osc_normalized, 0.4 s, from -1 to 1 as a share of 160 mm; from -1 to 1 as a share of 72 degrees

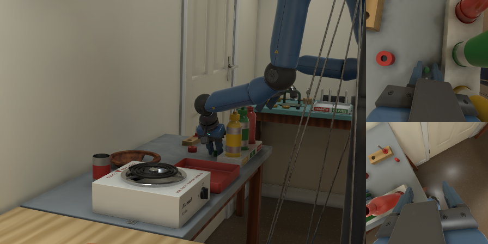R 385 -224 153, 50 -5 -86, -7 -100 2, 76. L 421 82 21, 8 -49 -87, -99 -16 0, 26. Base. Camera -582 1660 521, 58 -79 -21, -80 -60 2

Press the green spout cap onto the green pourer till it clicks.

[0.000, 0.000, 0.000, 0.000, 0.000, 0.000, -0.62, 0.001, -0.002, -0.003, 0.000, 0.000, 0.000, 0.99, 0.000, 0.000, 0.000]
